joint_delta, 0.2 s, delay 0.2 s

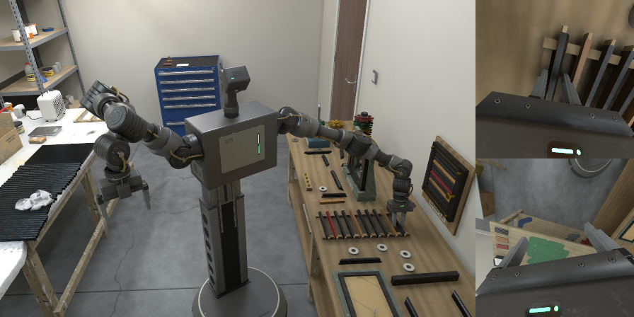R joints -5 140 7 97 -81 49 107, 379 -537 1357, 0 0 -100, 0 100 0, 110. L joints 44 59 -59 37 -60 5 -150, 456 672 807, 19 -10 -98, -50 -87 0, 28. Torso joints 844. Base. Camera 1284 -655 2001, -76 42 -49, 50 86 -5

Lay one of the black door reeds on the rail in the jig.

R499500500500500500500500 L503493494484503506493472 B500500500
